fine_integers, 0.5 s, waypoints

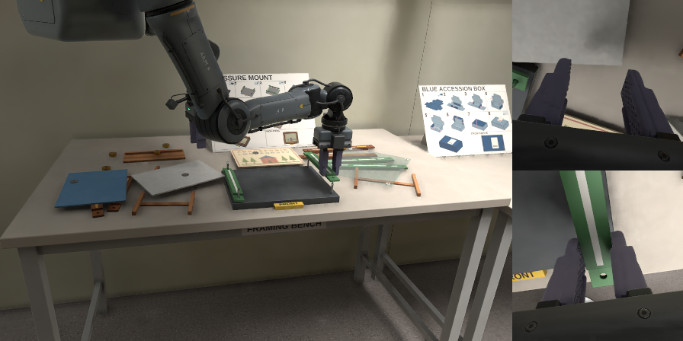R 519 -315 78, 0 0 -100, 87 -50 0, 27. L 345 80 97, 0 0 -100, 25 97 0, 50. Base. Camera -337 -943 485, 63 69 -37, 74 -67 3
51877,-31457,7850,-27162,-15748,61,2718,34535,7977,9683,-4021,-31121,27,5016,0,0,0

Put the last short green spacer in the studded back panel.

51876,-31431,5895,-27187,-15763,-6,37,34562,7928,9663,-4023,-31123,31,5016,-38,27,-2
